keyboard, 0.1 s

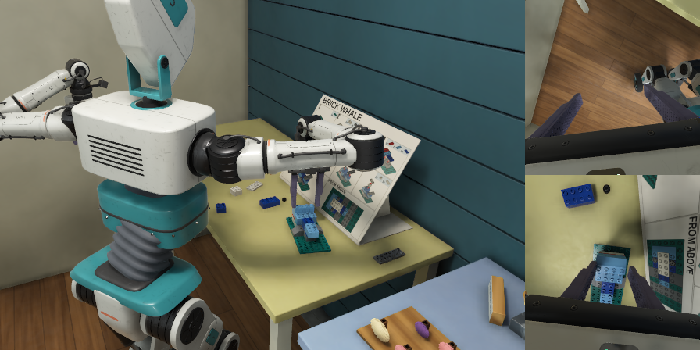R 147 706 1199, 0 100 0, 99 0 14, 66. L -585 595 1389, 0 100 0, 88 0 -48, 128. Base. Camera 1569, 1 45 89, 100 -1 0

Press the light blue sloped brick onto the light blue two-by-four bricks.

R> r1 z5
